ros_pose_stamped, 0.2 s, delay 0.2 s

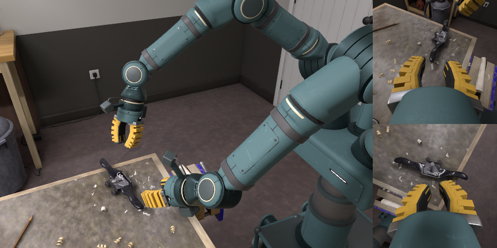R 708 -189 127, 32 21 -92, 61 -79 3, 18. L 672 13 103, 46 -72 -51, -87 -48 -10, 38. Camera 794 542 634, -30 -79 -53, -93 36 -1
right_pose: {position: {x: 0.7083, y: -0.1890, z: 0.1269}, orientation: {x: -0.926, y: -0.322, z: -0.190, w: 0.047}}
right_gripper: {position: 0.0180}
left_pose: {position: {x: 0.6719, y: 0.0134, z: 0.1031}, orientation: {x: 0.738, y: -0.462, z: 0.445, w: 0.212}}
left_gripper: {position: 0.0378}

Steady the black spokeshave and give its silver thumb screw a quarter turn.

right_pose: {position: {x: 0.7478, y: -0.1517, z: 0.0782}, orientation: {x: -0.941, y: -0.321, z: -0.107, w: 0.000}}
right_gripper: {position: 0.0163}
left_pose: {position: {x: 0.7001, y: -0.0170, z: 0.0516}, orientation: {x: 0.738, y: -0.501, z: 0.403, w: 0.203}}
left_gripper: {position: 0.0369}
